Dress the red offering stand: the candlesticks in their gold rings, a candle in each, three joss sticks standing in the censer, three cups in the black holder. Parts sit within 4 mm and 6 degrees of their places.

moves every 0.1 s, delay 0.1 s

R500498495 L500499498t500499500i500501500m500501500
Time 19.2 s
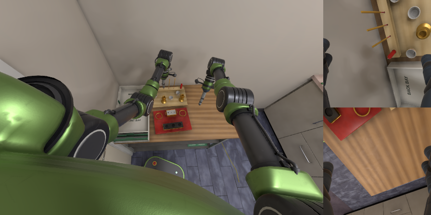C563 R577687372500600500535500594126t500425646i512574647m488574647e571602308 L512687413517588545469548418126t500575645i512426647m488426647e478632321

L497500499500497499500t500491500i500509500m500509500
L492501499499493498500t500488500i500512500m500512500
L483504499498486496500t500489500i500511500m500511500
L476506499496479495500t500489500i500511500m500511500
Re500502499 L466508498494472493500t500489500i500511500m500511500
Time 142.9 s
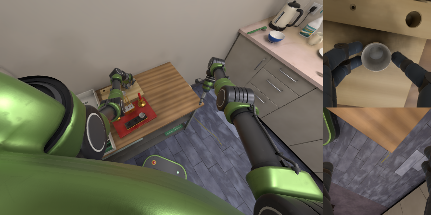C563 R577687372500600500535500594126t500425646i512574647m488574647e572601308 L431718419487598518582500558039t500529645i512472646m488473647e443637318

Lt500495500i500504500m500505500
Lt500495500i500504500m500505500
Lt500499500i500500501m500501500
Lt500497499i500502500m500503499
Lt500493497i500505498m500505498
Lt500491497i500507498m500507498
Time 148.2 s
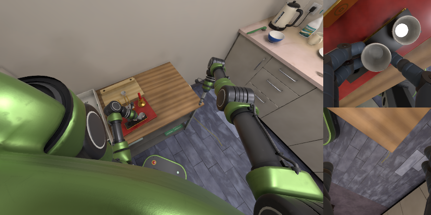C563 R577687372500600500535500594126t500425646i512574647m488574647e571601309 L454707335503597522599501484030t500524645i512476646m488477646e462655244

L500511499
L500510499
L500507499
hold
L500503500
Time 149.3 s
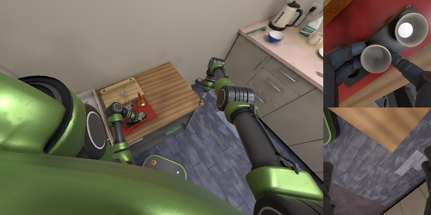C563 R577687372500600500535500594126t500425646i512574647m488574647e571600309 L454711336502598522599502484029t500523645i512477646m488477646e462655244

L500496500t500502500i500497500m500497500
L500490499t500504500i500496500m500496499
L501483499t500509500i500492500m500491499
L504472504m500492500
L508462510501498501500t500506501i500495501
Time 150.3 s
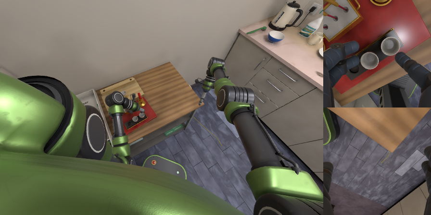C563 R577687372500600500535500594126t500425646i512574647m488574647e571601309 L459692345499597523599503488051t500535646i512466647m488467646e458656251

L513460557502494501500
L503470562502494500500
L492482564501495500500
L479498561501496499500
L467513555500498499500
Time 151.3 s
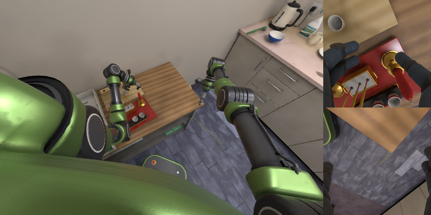C563 R577687372500600500535500594126t500425646i512574647m488574647e572601308 L447687388499597524600502498052t500535646i512466647m488466646e449652292

L449544519499501499500
L453541516
L458536513
L468527510
L478517506
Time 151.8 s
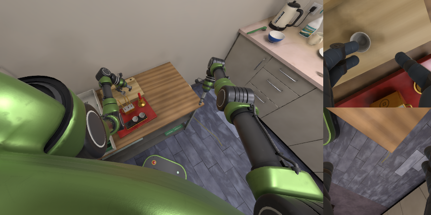C563 R577687372500600500535500594126t500425646i512574647m488574647e572601308 L427705396501598522600500496052t500535646i512466647m488466646e440646303

L488509503
hold
hold
hold
hold
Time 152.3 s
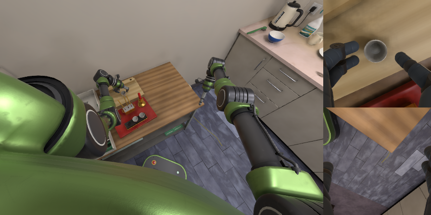C563 R577687372500600500535500594126t500425646i512574647m488574647e572601308 L421710398500597522600500496052t500535646i512466647m488466646e437643307

L500504499t500498499i500502499m500501500
L500510498t500494499i500504499m500504500
L500517498t500498500i500501500m500501500
L500520498t500496500i500504500m500504500
L501518499t500502500i500499500m500499500
L501513499t500502500i500499500m500499500
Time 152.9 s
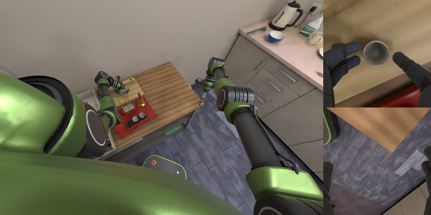C563 R577687372500600500535500594126t500425646i512574647m488574647e572601308 L421714398501597522600500496046t500532645i512468646m488468646e436643308

L501507499
hold
hold
hold
hold
hold
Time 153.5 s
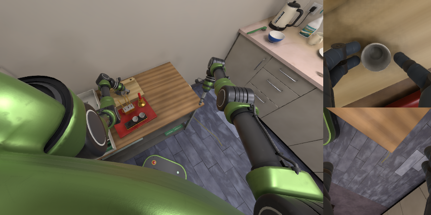C563 R577687372500600500535500594126t500425646i512574647m488574647e572601308 L421718398500597522600500496048t500533645i512468646m488468646e436642308

hold
L501498498
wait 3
Lt500496500i500504500m500504500
Lm500505500
Lt500496500i500504500
Lt500496500i500504500m500505500
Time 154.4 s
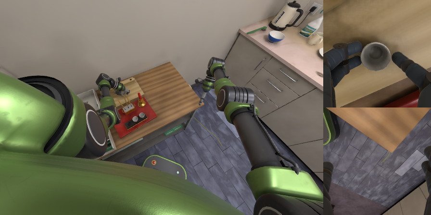C563 R577687372500600500535500594126t500425646i512574647m488574647e572601308 L421718398500597522600500496041t500530645i512471646m488471646e436642308

Lt500496500i500504500m500505500
Lt500496500i500504500
Lt500496500i500504500m500504500
Lt500501500i500499500m500505500
Lt500499500i500501500m500501500
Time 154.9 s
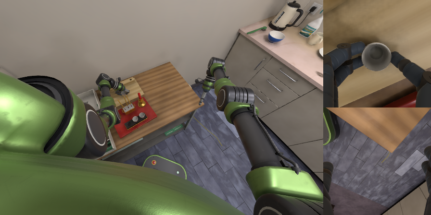C563 R577687372500600500535500594126t500425646i512574647m488574647e572601308 L421718398500597522600500496033t500526645i512475646m488476647e436642308

Lt500495499i500503499m500502499
Lt500491498i500506499m500503499
Lt500494498i500504499
Lt500494498i500505499m500505499
L501497499i500506499
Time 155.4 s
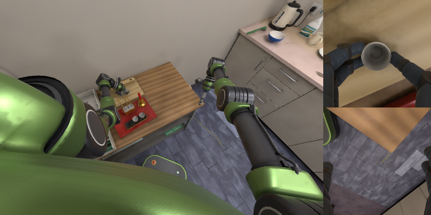C563 R577687372500600500535500594126t500425646i512574647m488574647e572601308 L421718398500597522600500496031t500524645i512475646m488477646e436642308

L501496499
L501491499
L502484498
L506471496501500500500
L512459494502500500500t500494499
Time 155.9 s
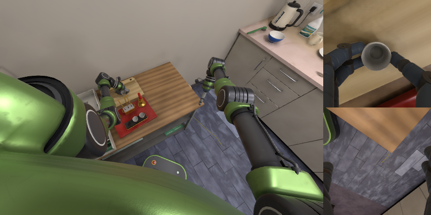C563 R577687372500600500535500594126t500425646i512574647m488574647e572601308 L422715398500597522600500496031t500524645i512475647m488477646e437643308

L521449490503500501500
L528444487503500501500t500493498i500507498m500506498
L534443483503499502500t500492498
L538444480504499502500
L541446476504499502500
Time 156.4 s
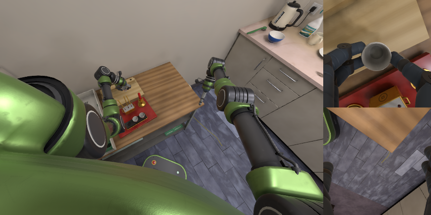C563 R577687372500600500535500594126t500425646i512574647m488574647e572601308 L431695394499596526600502497030t500524645i512476646m488478646e442648299

L542449472504499501500
L543452468503499501500
L542456463503499501500
L541462457
L538469451502499501500
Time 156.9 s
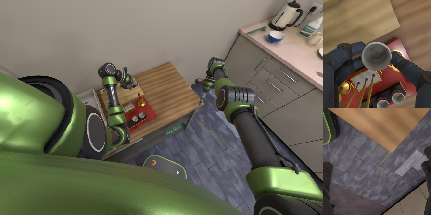C563 R577687372500600500535500594126t500425646i512574647m488574647e572601308 L448675382496595531600505499030t500524645i512476646m488478646e450653288

L531479443
L523491438500500500500
L512504435498501499500
L502516436497501498500
L492527439496501498500
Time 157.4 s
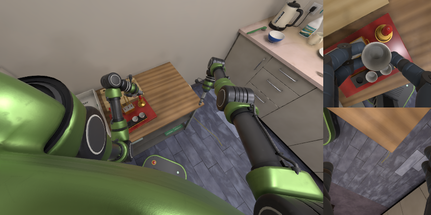C563 R577687372500600500535500594126t500425646i512574647m488574647e571601308 L458670360495595532600505499030t500524645i512476646m488478646e455657269

L486535443495501498500
L481541449495502498500
L478545453495502498500
L475550458496501498500
L475552463496501498500
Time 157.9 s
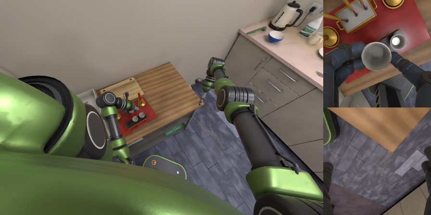C563 R577687372500600500535500594126t500425646i512574647m488574647e572601309 L451686338499597526600502497030t500524645i512476646m488478646e461656247

L477550470
L481545476
L486535484498500500500
L491524490
L495513495
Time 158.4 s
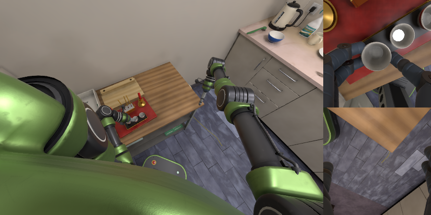C563 R577687372500600500535500594126t500425646i512574647m488574647e572600309 L443704328501597523600500496030t500524645i512476646m488478646e468654241

L498506497
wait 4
L500499499
hold
L499499500
hold
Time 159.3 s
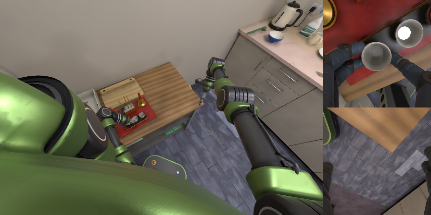C563 R577687372500600500535500594126t500425646i512574647m488574647e571601309 L442707327501598522600500496030t500524645i512476646m488478646e468654241

hold
hold
L500503498501500501500
L501507498502500501500
L501510498
L501512498
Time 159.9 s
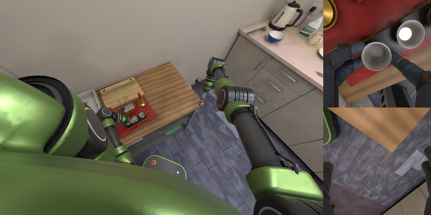C563 R577687372500600500535500594126t500425646i512574647m488574647e572600309 L442708327500597523600501496030t500524645i512476646m488478646e469654241

L500510499
L500508499
hold
hold
hold
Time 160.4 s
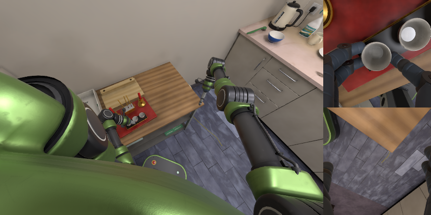C563 R577687372500600500535500594126t500425646i512574647m488574647e571601309 L442711327500597524600501496030t500524645i512476646m488478646e469654241

Lt500494498i500506498m500504499
L500499499t500498500i500502500m500501500
L500497499t500501500i500499500m500499500
L500495499t500502500i500498500m500498500
L500491499t500503500i500497500m500497500
L501487499t500504500i500496500m500496500
L503482500t500506500i500494500m500493500
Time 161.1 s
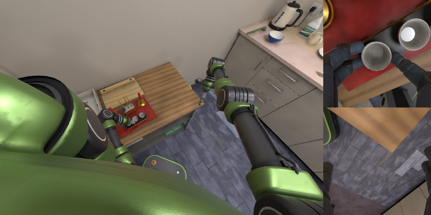C563 R577687372500600500535500594126t500425646i512574647m488574647e572600309 L442710327500597524600501496035t500527645i512473646m488476646e469653241

L506477502i500496500
L515470506500501500500
L525464510499501500500i500499500m500498500
L535459511
L542456510
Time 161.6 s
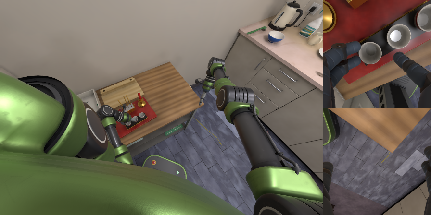C563 R577687372500600500535500594126t500425646i512574647m488574647e571601309 L446701329500597523600501495047t500533645i512469647m488469646e467654240

L546455508
L548456507
L545461507501500499500
L539467507
L529476504501500499500
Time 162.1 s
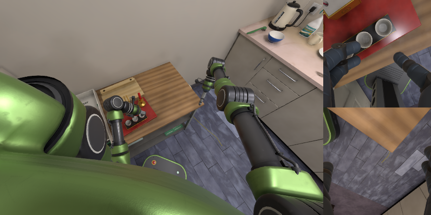C563 R577687372500600500535500594126t500425646i512574647m488574647e571600309 L464683333499597523600502495047t500533645i512468647m488468646e459654240

L520483502
L511490501501500500500
hold
L502498499
hold
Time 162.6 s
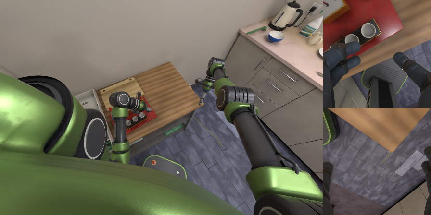C563 R577687372500600500535500594126t500425646i512574647m488574647e571600309 L472677335499597524600502495047t500533645i512468647m488468646e456655242

hold
L505498499
L512497499
L527498500
L541500500
L555501501
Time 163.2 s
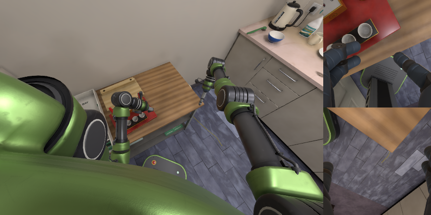C563 R577687372500600500535500594126t500425646i512574647m488574647e571601309 L476676335499597524600502495047t500533645i512468647m488468646e455655243

L562500500
L561500500
L555500500
L542500500
L529499500
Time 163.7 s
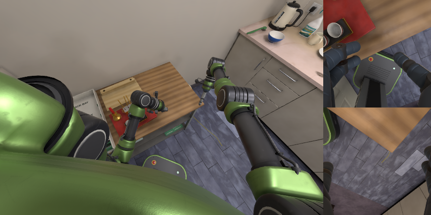C563 R577687372500600500535500594126t500425646i512574647m488574647e571600309 L498677336499597524600502496047t500533645i512468647m488468646e450656250

L516499499
hold
hold
L501499499
hold
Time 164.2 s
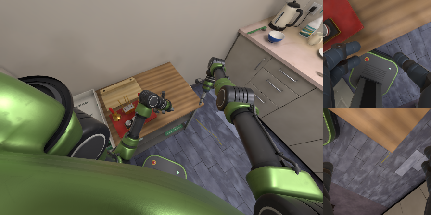C563 R577687372500600500535500594126t500425646i512574647m488574647e571601309 L506677336500597524600502495047t500533645i512468647m488468646e451656253

hold
L495497501500498500500t500504500i500496500m500496500
L488494503500496499500
L475492508498492499500
L462491512497489498500t500502500m500498500
L449491517496485498500
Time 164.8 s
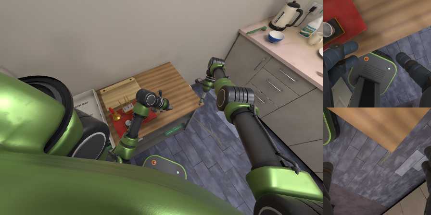C563 R577687372500600500535500594126t500425646i512574647m488574647e571601309 L501675338499597523600501501054t500536645i512465646m488465646e451656253

L441490520496482498500
L437489521495481498500
L435488522494480498500
L435487522494480498500
L435486522494480498500
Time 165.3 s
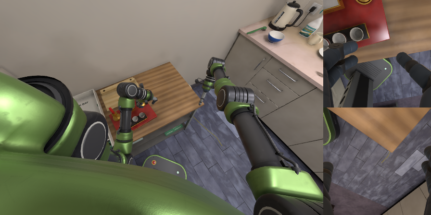C563 R577687372500600500535500594126t500425646i512574647m488574647e571601309 L477671346499599515597497525055t500537645i512465646m488464646e455657256

L435485522494480498500
L435484522494480498500
L435485521494480499500
L436487519494481499500
L441493516494483499500
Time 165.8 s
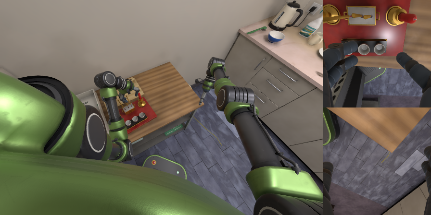C563 R577687372500600500535500594126t500425646i512574647m488574647e571601308 L451665355499600506586497551055t500537645i512465646m488464646e454657270

L448499512495485499500
L461503507497489499500
L474505503498493500500
L486503500
hold
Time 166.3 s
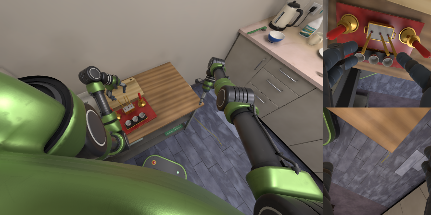C563 R577687372500600500535500594126t500425646i512574647m488574647e572601308 L434666359501600500576499565055t500537645i512465646m488464646e449655279

hold
hold
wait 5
L502506499
L502513499500499500500
L502518499
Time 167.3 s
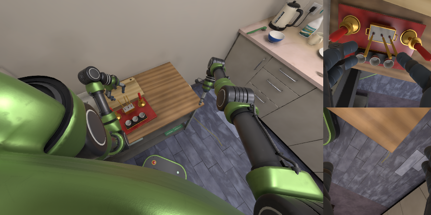C563 R577687372500600500535500594126t500425646i512574647m488574647e572601308 L433666359500600500575500566055t500537645i512465646m488464646e448655279

L501518498
L502512499
L503506500
L506502502
L508500504
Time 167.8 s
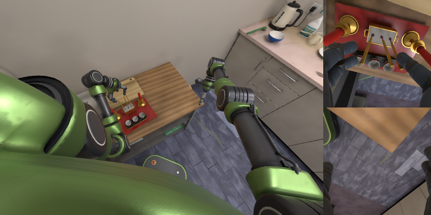C563 R577687372500600500535500594126t500425646i512574647m488574647e572601308 L433672359500600500575500566055t500537645i512465646m488464646e450656276

L508499505
L508499504
L506499503
L505499502
hold
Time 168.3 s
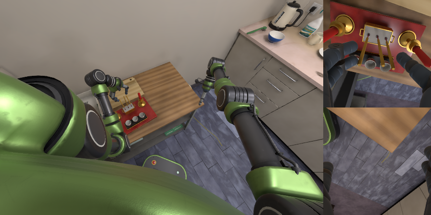C563 R577687372500600500535500594126t500425646i512574647m488574647e572601308 L436673361500600500575500566055t500537645i512465646m488464646e450656277

hold
L497499496
L493499494
L490499490
L490499489
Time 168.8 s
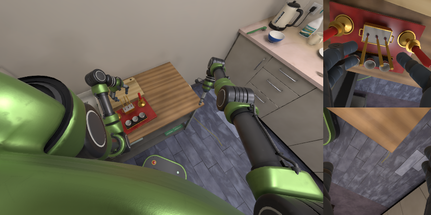C563 R577687372500600500535500594126t500425646i512574647m488574647e572601308 L436673361500600500575500566055t500537645i512465646m488464646e450656277

L492499487
L495499487
L498499487
L499499488
L500499489
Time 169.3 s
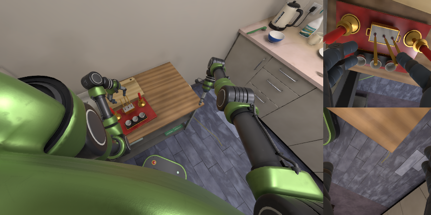C563 R577687372500600500535500594126t500425646i512574647m488574647e572601308 L433673357500600500575500566055t500537645i512465646m488464646e450656274

L500499491
hold
hold
L500497500
L501493503
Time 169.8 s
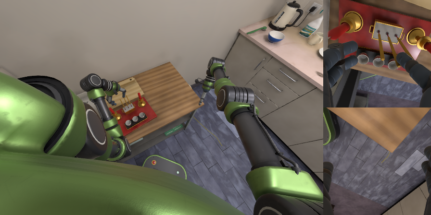C563 R577687372500600500535500594126t500425646i512574647m488574647e572601309 L432673354500600500575500566055t500537645i512465646m488464646e451656272

L501488505
L501483506
L500481505
L500482504
L500487502
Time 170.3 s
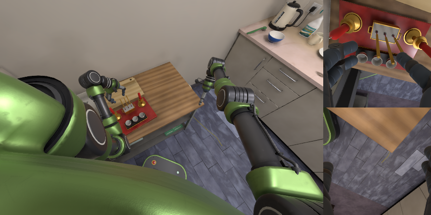C563 R577687372500600500535500594126t500425646i512574647m488574647e572601308 L432668356500600500575500566055t500537645i512465646m488464646e450656276

hold
hold
hold
hold
L505499491
